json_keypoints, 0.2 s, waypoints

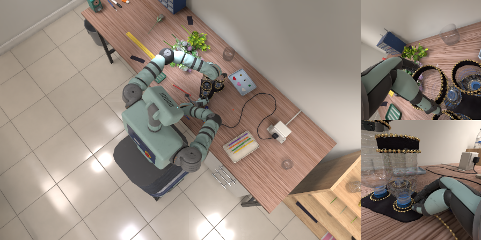R 500 66 20, 65 37 -67, 63 -75 20, 4, tips 13 31 104, 18 47 105, 3 48 105. L 595 135 180, 0 0 -100, -58 -81 0, 81, tips 13 11 103, 18 -85 105, 3 -84 106. Base. Camera -143 -376 1753, 22 23 -95, 75 -67 1
{"right": {"points": [421.8, 22.2, 99.9, 492.2, 75.3, 17.7, 507.3, 57.4, 22.4], "thumb": [12.9, 31.1, 104.2], "index": [18.0, 47.4, 105.1], "middle": [3.4, 47.8, 105.5]}, "left": {"points": [594.8, 135.0, 300.1, 565.8, 94.0, 180.1, 624.2, 175.9, 180.1], "thumb": [12.5, 10.9, 102.6], "index": [18.1, -84.8, 105.4], "middle": [3.1, -84.4, 105.5]}, "base": [0.0, 0.0, 0.000]}

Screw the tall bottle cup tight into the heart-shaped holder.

{"right": {"points": [422.3, 21.8, 95.7, 491.8, 75.4, 12.9, 507.5, 56.6, 17.7], "thumb": [12.1, 30.6, 104.4], "index": [18.1, 47.3, 105.1], "middle": [2.6, 49.0, 106.7]}, "left": {"points": [595.7, 134.5, 298.8, 564.3, 105.1, 178.9, 627.1, 163.7, 178.8], "thumb": [12.7, -3.2, 105.1], "index": [17.8, -75.6, 107.3], "middle": [3.1, -78.5, 105.1]}, "base": [0.0, -0.1, 0.000]}
